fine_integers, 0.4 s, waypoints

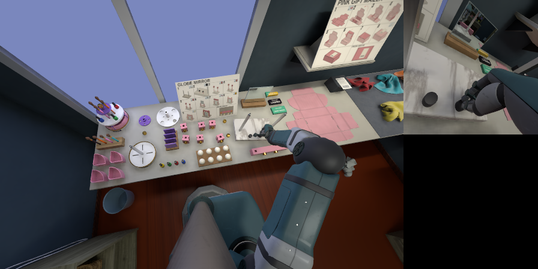R 416 514 70, 0 0 -100, 59 81 0, 0, tips 16 41 124, 24 52 125, 6 51 125. Base. Head 80 67. Camera -50 231 913, 7 38 -92, 99 -17 0
41586,51367,6989,9661,29852,33,0,1563,4087,12444,2382,5166,12530,614,5054,12544,0,0,0,13982,11694

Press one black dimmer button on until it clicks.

41535,51308,5287,9626,29869,65,0,1568,4620,12314,2334,4968,12496,597,4832,12474,1,0,0,13968,11693
